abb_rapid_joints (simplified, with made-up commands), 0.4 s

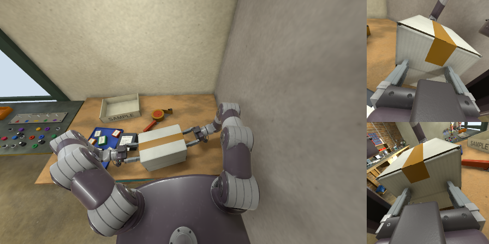R joints 14 71 20 75 -116 -84 21, 418 -71 134, -18 96 -21, 98 15 -15, 94. L joints 41 64 33 73 -126 -84 17, 372 221 131, 12 -97 -21, -98 -15 16, 94. Torso joints 788. Base. Camera 18 -9 865, 59 -8 -80, -13 -99 0
T_ROB_R: MoveAbsJ [13.8,70.6,20.3,75.2,-116.3,-83.8,21.2], v10, fine, tool0;
T_ROB_R: g_MoveTo 94.0;
T_ROB_L: MoveAbsJ [41.3,63.6,32.9,73.5,-125.7,-83.8,17.3], v10, fine, tool0;
T_ROB_L: g_MoveTo 93.8;
Set_torso [787.9];
Set_base [0.0,0.0,0.0];

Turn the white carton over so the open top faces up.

T_ROB_R: MoveAbsJ [14.2,61.2,25.9,81.7,-111.6,-83.0,-6.3], v100, fine, tool0;
T_ROB_L: MoveAbsJ [43.5,54.2,38.7,79.2,-122.3,-83.6,-10.0], v100, fine, tool0;
T_ROB_L: g_MoveTo 93.6;
